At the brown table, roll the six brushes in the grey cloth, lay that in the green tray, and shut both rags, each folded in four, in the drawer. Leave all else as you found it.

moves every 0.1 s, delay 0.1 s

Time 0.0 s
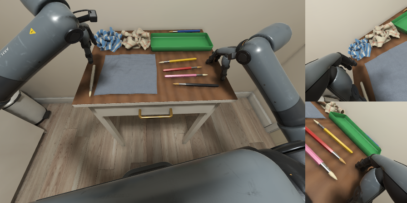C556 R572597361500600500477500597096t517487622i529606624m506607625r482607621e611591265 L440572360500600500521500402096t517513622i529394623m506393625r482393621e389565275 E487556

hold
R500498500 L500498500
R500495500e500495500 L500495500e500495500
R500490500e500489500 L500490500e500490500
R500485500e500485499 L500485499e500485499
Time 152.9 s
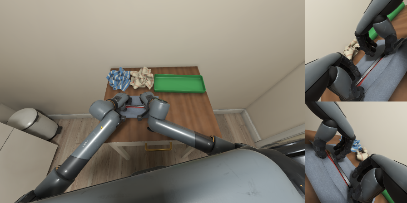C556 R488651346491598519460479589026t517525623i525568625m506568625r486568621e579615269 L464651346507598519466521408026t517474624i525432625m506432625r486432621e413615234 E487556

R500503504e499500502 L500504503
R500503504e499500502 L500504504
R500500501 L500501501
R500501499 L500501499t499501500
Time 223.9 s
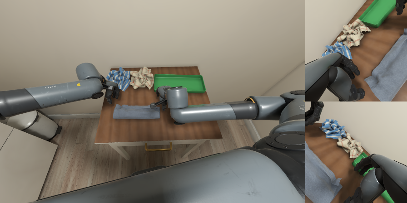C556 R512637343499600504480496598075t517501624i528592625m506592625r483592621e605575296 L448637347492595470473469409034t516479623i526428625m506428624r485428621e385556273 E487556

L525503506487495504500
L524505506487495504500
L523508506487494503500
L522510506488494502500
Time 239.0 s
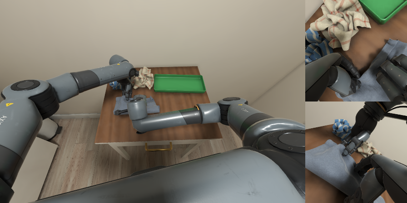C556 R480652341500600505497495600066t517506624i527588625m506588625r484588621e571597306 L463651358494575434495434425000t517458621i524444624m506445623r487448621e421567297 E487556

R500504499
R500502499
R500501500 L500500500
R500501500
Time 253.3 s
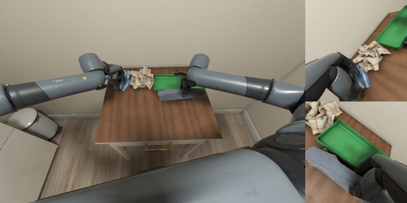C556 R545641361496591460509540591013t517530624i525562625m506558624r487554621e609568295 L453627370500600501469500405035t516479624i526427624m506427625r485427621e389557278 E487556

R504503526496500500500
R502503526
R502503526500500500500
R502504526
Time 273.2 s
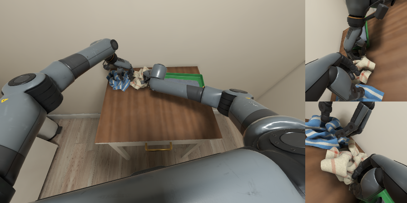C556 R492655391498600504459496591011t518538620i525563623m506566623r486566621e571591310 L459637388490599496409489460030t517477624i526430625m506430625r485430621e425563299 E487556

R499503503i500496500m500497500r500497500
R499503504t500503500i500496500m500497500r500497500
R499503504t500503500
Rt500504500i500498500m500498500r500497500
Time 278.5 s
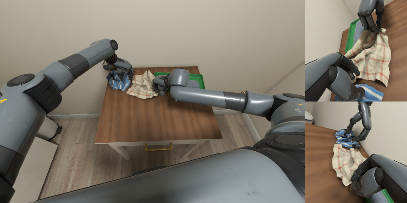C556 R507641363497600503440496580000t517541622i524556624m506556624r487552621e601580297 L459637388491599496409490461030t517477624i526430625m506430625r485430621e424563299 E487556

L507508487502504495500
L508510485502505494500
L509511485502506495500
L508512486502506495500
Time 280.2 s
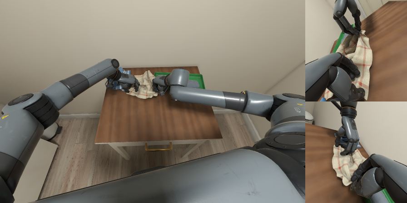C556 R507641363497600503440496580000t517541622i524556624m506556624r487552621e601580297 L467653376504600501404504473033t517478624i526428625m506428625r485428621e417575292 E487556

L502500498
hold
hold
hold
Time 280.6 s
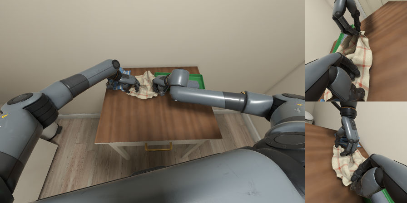C556 R507641363497600503440496580000t517541622i524556624m506556624r487552621e601581297 L468654375504600501404504473033t517478624i526428625m506428625r485428621e417575293 E487556

L500500500
L500502500
L500503500
L501503500
L501504500
L500503500
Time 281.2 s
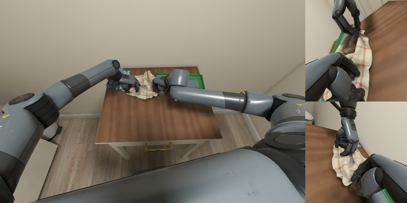C556 R507641363497600503440496580000t517541622i524556624m506556624r487552621e601581298 L468654376504600501404504473034t517479624i526428625m506428625r485428621e418575293 E487556

hold
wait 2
L500504499
Lt499499500
hold
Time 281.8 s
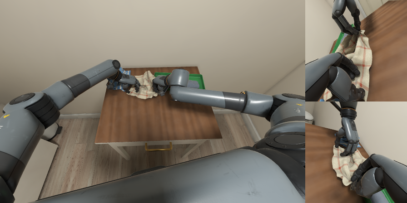C556 R507641363497600503440496580000t517541622i524556624m506556624r487552621e601581298 L468654376504600501404504473034t517479624i526428625m506428625r485428621e418575293 E487556

hold
Lt500497500i500503500m500501500r500505500
L501503500t501491499i500506499m500503500r501507500
L503503501t501485497i499509498m500504499
L504503501t501484497i499509498m500505499r500504500
L503503501t501488497i499507498m500505499r500503500
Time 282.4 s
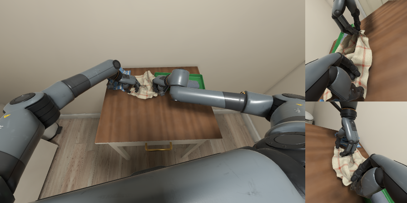C556 R507641363497600503440496580000t517541622i524556624m506556624r487552621e601581298 L468655376503600501404504473026t517474623i525433624m506430625r486433621e418575293 E487556

L503502500m500504499r500503500
L503501500t501496499i500504499m500504499r500503500
L503501500t500497500r500503500
L503502501t500497500i500503500m500502500r500503500
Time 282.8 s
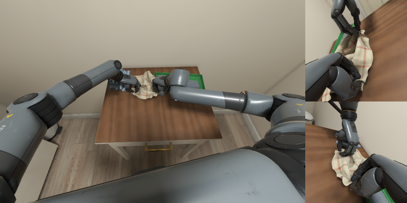C556 R507641363497600503440496580000t517541622i524556624m506556624r487552621e601581297 L470655376504600501404504473004t518460620i525442622m506436623r486438621e420575293 E487556

L503502501t500497499m500502500
L503502501t500497499i500503500m500502500r500502500
Lt500496499m500502500r500502500
L500503500r500502500
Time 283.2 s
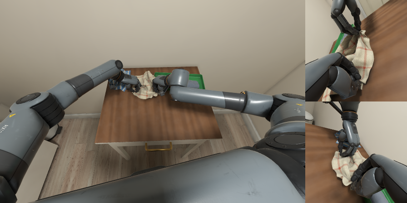C556 R507641363497600504440496580000t517541622i524556624m506556624r487552621e601581298 L471655377504600501404504473000t518459620i524444622m506439623r486441621e421576294 E487556

Lt501495499i500503499m500502500r500502500
Li500504499r500502500
Lm500502500
Lt501495498
Lt501494498i500505499r500501500
Lm500501500
R500499501 L500502500
R500498500500499500500 L499501500m500502500r500501500
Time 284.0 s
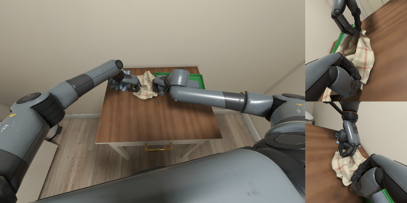C556 R507641363497600503440496580000t517541622i524556624m506556624r487552621e601581298 L471655377504600501404504473000t517458621i524445623m506442623r487445621e421576294 E487556

R500496500500498500500 L499497499t501493498i500505498
R500493499500498500500 L499493499r500501500
R501490498500497500500 L499488498500499500500t501493498i500506498r500501500
R502489497500496500500 L499484497m500502500r500501500
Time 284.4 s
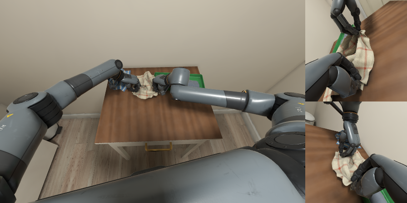C556 R507640362497600503439496579000t517541622i524556624m506556624r487552621e602579297 L471654376504600501404504473000t517458621i524444623m506444623r487445621e419575293 E487556

R502487496500496500500 L498482495500497500500
R501484496500495500500 L498479493500495500500t501493497i499507498r500501500
R501483496500494500500 L497478492500494500500t501492497m500502499
R502482495500494500500 L497477491500494500500r500501500e477483493
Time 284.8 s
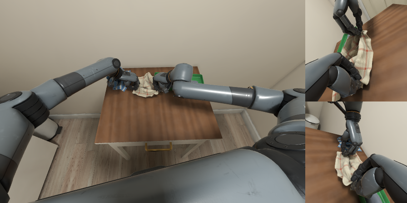C556 R508634361497600503434496575000t517541622i524556624m506556624r487552621e604574298 L471646374504600501405504469000t517458621i524445624m506444624r487447621e411571291 E487556

R502482495500494500500 L497477490500494499500e479482494
R501482495500493500500 L498477490500494499500i499507497r500501500
R501482495499494500500 L498477490500494500500
R502483494499495499500 L498478489499494500500
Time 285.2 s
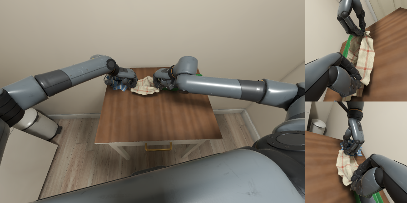C556 R509626359497600503427495568000t517542622i524556624m506556624r487552621e607567298 L469636370504600502409505460000t517457621i524445624m506444624r487448621e401564288 E487556

R502482494500495500500 L498478489500494500500
R502483494500496500500 L498479489500496500500
R501483493500496500500 L499479488500497500500
R501483493500496500500 L500478488500497500500
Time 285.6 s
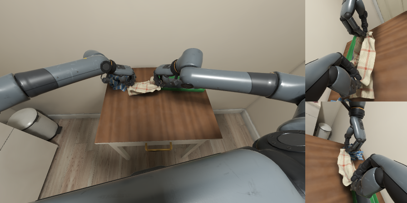C556 R510618356497600503422496562000t517542622i524556624m506556624r487552621e609561297 L468627365504600502412505452000t517458621i524445624m506444623r487448621e395557284 E487556

R502483493500497500500 L499478488499497500500
R502483493500497500500 L499479488499497500500e491486492
R501482494499497500500 L499479488500497500500e490484490
R501483494499496500500 L499479488500497500500
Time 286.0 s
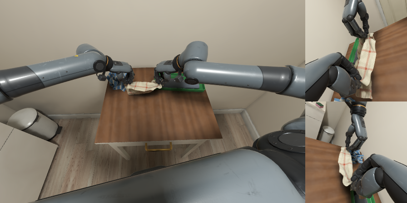C556 R510611353496600503419495558000t517542622i524556624m506556624r487552621e611555296 L468617360504600502415504448000t517458621i524445624m506444623r487448621e390551279 E487556

R501483493500496500500 L500479488500497500500
R502483493500497500500 L500478488500497500500
R501483493500497500500 L499478488500497500500
R501482493500496500500 L499478488500497500500
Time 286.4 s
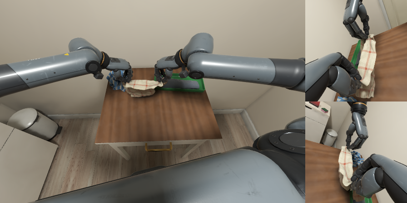C556 R511604351496600502416496554000t517542622i524556624m506556624r487552621e613550294 L468608354504600503417505444000t517458621i524445624m506444624r487448621e386546275 E487556

R501483493500496500500 L499479487499497500500
R501483493500497500500 L500479487499497500500
R502483494500497499500 L500480489500497500500
R501485494500497500500 L499481490500498500500
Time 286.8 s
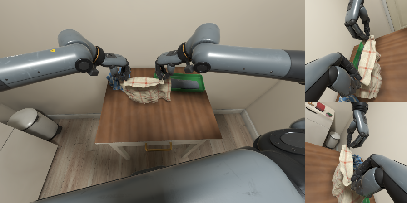C556 R511596348496600502413496549000t517542622i524557624m506556624r487552621e614545293 L468599349504600502420504440000t517458621i524446624m506444624r487448621e383542271 E487556

R501488495499497500500 L499484491500498500500e497488492
R501489496e502490496 L500486492500498500500
R501490497500498500500 L500489493
R501492497 L499491495500499500500
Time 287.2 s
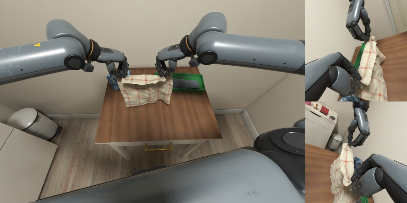C556 R512590345496600501411496546000t517542622i524557624m506556624r487552621e614540291 L467591345504600503422505437000t517458621i524446624m506444624r487448621e381536267 E487556

R501495498500499500500 L499494496
R500497499 L500495498499499500500
R500498499
L500499500500500500500
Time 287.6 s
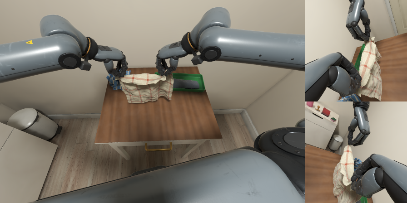C556 R512587345496600502410496544000t517542622i524556624m506556624r487552621e615538290 L467588343503600502423504436000t517456621i524447623m506444623r487448621e381535265 E487556

hold
hold
hold
hold
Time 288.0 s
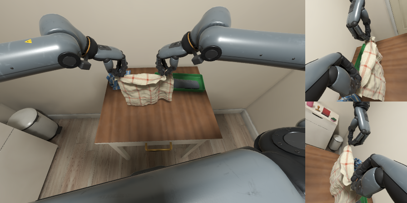C556 R512587344496600502410496544000t517542622i524556624m506556624r487552621e615538290 L467588343503600502423504436000t517456621i524447623m506444623r487448621e381535265 E487556

hold
hold
hold
hold
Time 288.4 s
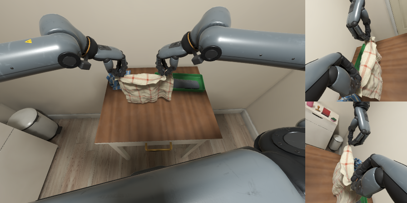C556 R512587344496600502410496544000t517542622i524556624m506556624r487552621e615538290 L467588343503600502423504436000t517456621i524447623m506444623r487448621e381535265 E487556

hold
hold
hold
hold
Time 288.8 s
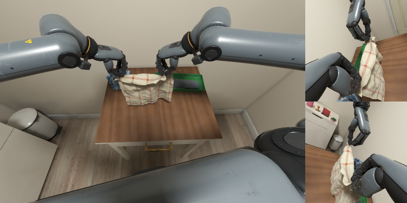C556 R512587344496600502410496544000t517542622i524556624m506556624r487552621e615538290 L467588343503600502423504436000t517456621i524447623m506444623r487448621e381535265 E487556

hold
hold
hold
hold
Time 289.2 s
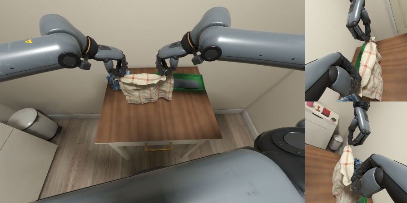C556 R512587344496600502410496544000t517542622i524556624m506556624r487552621e615538290 L467588343503600502423504436000t517456621i524447623m506444623r487448621e381535265 E487556

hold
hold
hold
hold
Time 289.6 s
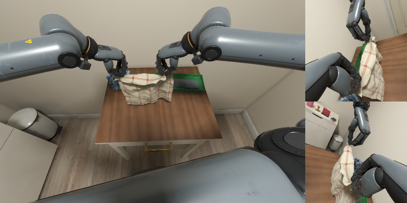C556 R512587344496600502410496544000t517542622i524556624m506556624r487552621e615538290 L467588343503600502423504436000t517456621i524447623m506444623r487448621e381535265 E487556

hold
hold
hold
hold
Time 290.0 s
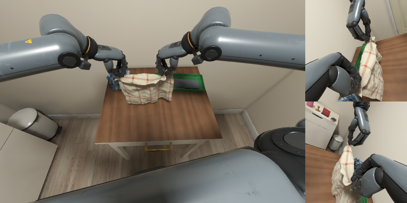C556 R512587344496600502410496544000t517542622i524556624m506556624r487552621e615538290 L467588343503600502423504436000t517456621i524447623m506444623r487448621e381535265 E487556

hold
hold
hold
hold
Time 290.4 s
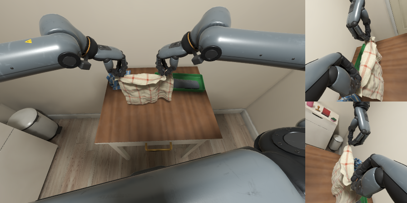C556 R512587344496600502410496544000t517542622i524556624m506556624r487552621e615538290 L467588343503600502423504436000t517456621i524447623m506444623r487448621e381535265 E487556

L501500499
R502500499499500500500 L503500498499500500500
R504500497498500500500 L505500497
R508500494497500500500 L507500495497500500500
R511501492496500500500 L510500492496500500500
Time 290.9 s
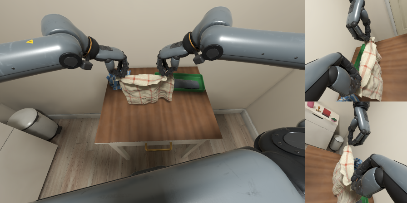C556 R513587343496600500410497544000t517542622i524556624m506556624r487552621e615537289 L469588342503600501423503436000t517456621i524447623m506444623r487448621e381535266 E487556

R514501490495500500500 L513500490495500500500
R516501488494500500500 L517500488494500500500
R520501486492500499500 L520501485492500499500
R523502484490500499500 L522501484491500499500
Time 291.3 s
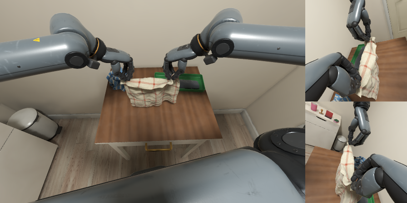C556 R520588338496600492411500545000t517542622i524556624m506556624r487552621e617531283 L475588337504600492423498436000t517456621i524447623m506444623r487448621e383535269 E487556

R524501483490499500500 L524501483490500500500
R524501482490499500500 L524501482490500500500
R525502482490500499500 L524501482490500499500
R525503482490500499500 L524501482491500499500
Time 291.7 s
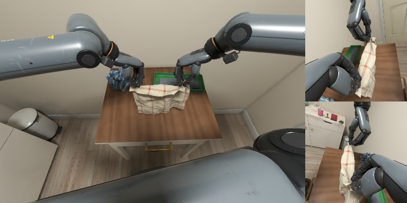C556 R531588330497597477410507544000t517542622i524556624m506556624r487552621e617522273 L485589329504597477423489437000t517456621i524447623m506444623r487448621e387535275 E487556

R525503482491500500500 L524502482492500500500e511498513
R524503482492500500500 L524503482493500500500e512498513
R524503481494500499500 L524503481494500499500e512499512
R524504481495500499500 L524503481495500499500e512502512
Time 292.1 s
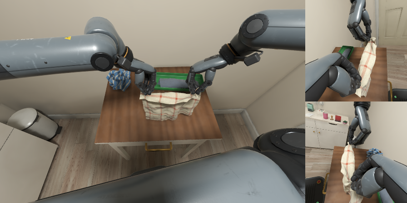C556 R540589323497594466410512543000t517542622i524556624m506556624r487552621e615514264 L494589321504594467423482438000t517456621i524447623m506444623r487448621e392535281 E487556

R524504481494500500500 L523504481495500500500e514502513
R524504481494500500500 L523505482495500500500
R525505481495499499500 L524504482495500499500
R524505481495499499500 L524504481495500499500
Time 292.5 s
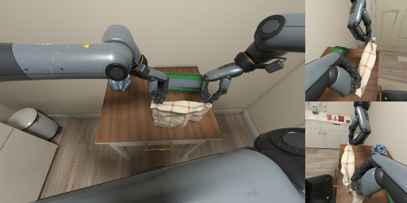C556 R551591315497591459411516542000t517542622i524556624m506556624r487552621e613508255 L505591313505591460423477440000t517456621i524447623m506444623r487448621e398535287 E487556

R522504483495500500500 L521504482496500500500
R519503485495500500500 L519503485496500500500
R516503487496500499500 L516502487496500499500
R514503489497500499500 L514503489497500499500
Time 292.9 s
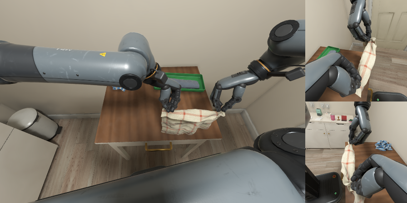C556 R561593306497588452410519540000t517542622i524556624m506556624r487552621e610505249 L515593305505588453423473442000t517456621i524447623m506444623r487448621e404537292 E487556

R511502491497500499500e500500494 L511502491498500500500
R509501493e501503495 L508501493498500500500
R506501495499500500500e502504496 L506501495
R504501497499500500500e502504498 L504501497
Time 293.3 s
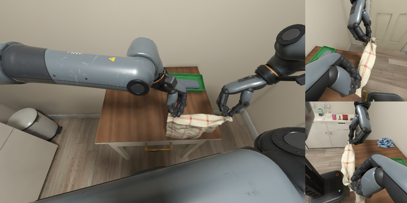C556 R566594302498586450411521540000t517542622i524556624m506556624r487552621e609505246 L520594301505586450423471443000t517456621i524447623m506444623r487448621e408538294 E487556

R502502501 L501502501
R500505505501500500500 L499505505501500500500
R499508509502500500500 L499509510502500500500
R499512512502499500500 L500512513502500500500
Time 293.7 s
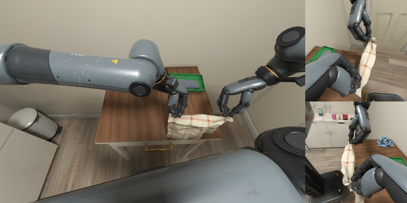C556 R567595303498586450411521540000t517542622i524556624m506556624r487552621e610506246 L520595301505587450423472443000t517456621i524447623m506444623r487448621e409538295 E487556

R500515515503500500500 L500515515503500500500
R499516518504500500500 L500516517504500500500
R499516519505500500500 L499516518504500500500e503504502
R499516519505500500500 L499516518504500500500e503504502
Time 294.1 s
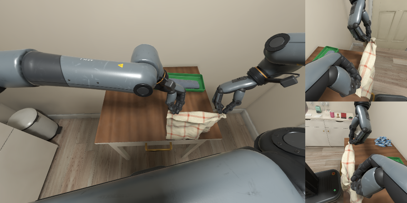C556 R566602310498589454410519540000t517542622i524556624m506556624r487552621e613509253 L520602309505589455423475442000t517456621i524447623m506444623r487448621e410541296 E487556

R499515518505500500500 L499515519506500500500e504504502
R499514519506500500500 L499515519506500500500
R499514520507500500500 L499514519506499500500
R500514520507500500500 L499513520507499500500
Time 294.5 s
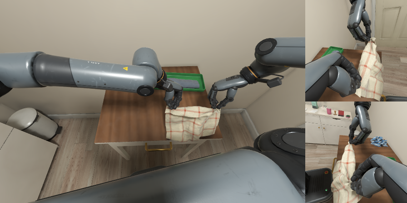C556 R566608319498592461410515542000t517542622i524556624m506556624r487552621e615514260 L520608317505592462423479440000t517456621i524447623m506444623r487448621e412542297 E487556

R500513519507500500500 L499514520507500500500
R499513520507500500500 L500514520506500500500
R499513520506500501500 L500513520506500500500
R499513521506500501500 L499513520506500501500
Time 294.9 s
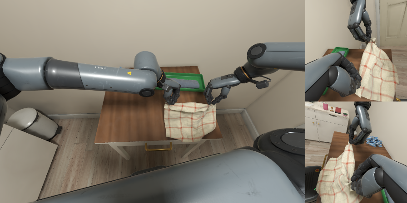C556 R566614327498595469410512543000t517542622i524556624m506556624r487552621e617518265 L520614326505595470423484438000t517456621i524447623m506444623r487448621e413546298 E487556

R499512521506500500500 L499512521506500500500
R499511521506500500500 L499512522506500500500
R499511522506500500500 L499512522506500500500
R499511522505500500500 L499511521505499500500e506504502
